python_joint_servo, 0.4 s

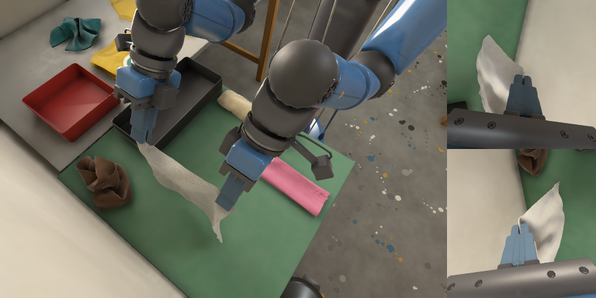R joints -13 29 102 -6 -100 -79, 657 -106 1102, 53 2 -85, -85 2 -53, 2. L joints -14 28 102 -4 -97 -75, 658 91 1098, 54 -5 -84, 84 7 53, 2. Torso joints 748. Base. Camera 763 158 1503, -38 -28 -88, -60 80 1
right.servo_j([-0.226, 0.502, 1.782, -0.101, -1.737, -1.372])
right.gripper.move(0.002)
left.servo_j([-0.241, 0.494, 1.774, -0.077, -1.701, -1.313])
left.gripper.move(0.002)
torso.move(0.748)
base.move(0.000, 0.000, 0.000)

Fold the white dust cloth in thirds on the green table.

right.servo_j([-0.231, 0.507, 1.766, -0.122, -1.726, -1.391])
right.gripper.move(0.003)
left.servo_j([-0.261, 0.512, 1.755, -0.141, -1.718, -1.371])
left.gripper.move(0.003)
